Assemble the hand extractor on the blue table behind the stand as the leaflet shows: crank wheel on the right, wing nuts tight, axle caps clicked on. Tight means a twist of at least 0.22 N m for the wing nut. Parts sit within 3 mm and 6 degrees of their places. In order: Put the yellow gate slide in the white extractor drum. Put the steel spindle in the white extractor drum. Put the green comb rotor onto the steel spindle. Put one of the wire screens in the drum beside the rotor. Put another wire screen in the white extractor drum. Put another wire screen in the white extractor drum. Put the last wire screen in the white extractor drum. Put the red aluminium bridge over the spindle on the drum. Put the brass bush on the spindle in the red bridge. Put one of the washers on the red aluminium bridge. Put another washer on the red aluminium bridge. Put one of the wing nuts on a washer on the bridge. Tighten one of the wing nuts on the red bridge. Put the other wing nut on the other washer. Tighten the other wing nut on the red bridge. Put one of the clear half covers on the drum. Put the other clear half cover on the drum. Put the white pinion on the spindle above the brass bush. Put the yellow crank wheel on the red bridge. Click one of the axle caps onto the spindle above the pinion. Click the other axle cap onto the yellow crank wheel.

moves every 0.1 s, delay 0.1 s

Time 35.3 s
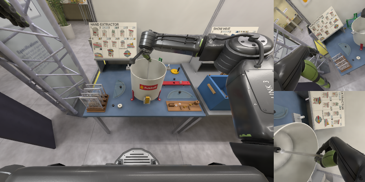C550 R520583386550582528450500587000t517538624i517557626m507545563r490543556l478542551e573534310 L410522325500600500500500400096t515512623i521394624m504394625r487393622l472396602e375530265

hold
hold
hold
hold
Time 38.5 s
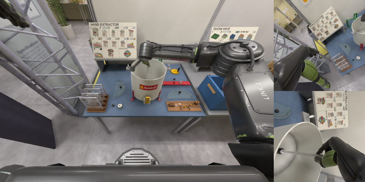C550 R519592385550581530449499586000t517538624i517557626m507545563r490543556l478542551e573538311 L410522325500600500500500400096t515512623i521394624m504394625r487393622l472396602e375530265

R501501499
hold
R501500498
hold
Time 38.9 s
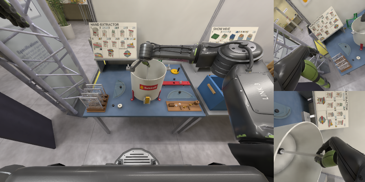C550 R519593385550581530449499586000t517538624i517557626m507545563r490543556l478542551e573538311 L410522325500600500500500400096t515512623i521394624m504394625r487393622l472396602e375530265

hold
R501500499
hold
R501501499t502512496i501486495
Rt500501500i500499500
Rt500498500i500502500
Rt501496500i501504500
Rt501491499i500508499m500500502r500499502l500499501
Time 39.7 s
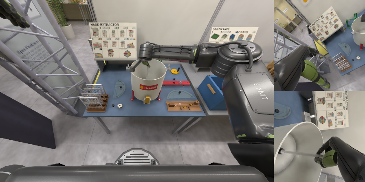C550 R519593385550581530449499586000t516536625i517559626m507545563r490543556l478542551e573539311 L410522325500600500500500400096t515512623i521394624m504394625r487393622l472396602e375530265

Rt500484499i499515499m500500504r500498503l500499503
Rt499488500i498511500m500500506r500497505l501498506
Ri499505500m500500506r500499506l500500504
Ri499500500m500500506l500500502
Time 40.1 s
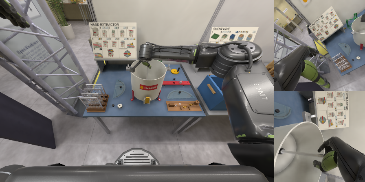C550 R519594385550581530449499586022t516522624i516573625m507544568r490540561l478540555e573539311 L410522325500600500500500400096t515512623i521394624m504394625r487393622l472396602e375530265

Rm500499505r500500504l500500502
Rr500500502
Rr500500502
R501493499r500500501l501500501
